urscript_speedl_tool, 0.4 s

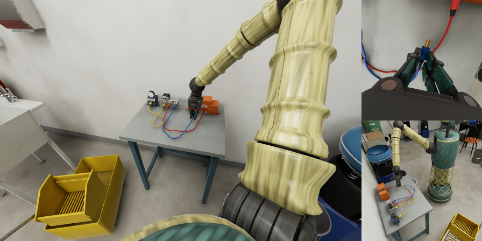R 88 540 721, -1 99 14, 93 6 -37, 15. Base. Head -40 39. Camera 629, 0 63 78, 100 0 0

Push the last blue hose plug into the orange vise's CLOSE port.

speedl(in_tool([0.132, -0.055, 0.088, -0.12, -0.24, -0.32]), a=5)
rq_move(255)
set_base([0.000, 0.000, 0.000])
set_head([0.00, 0.00])
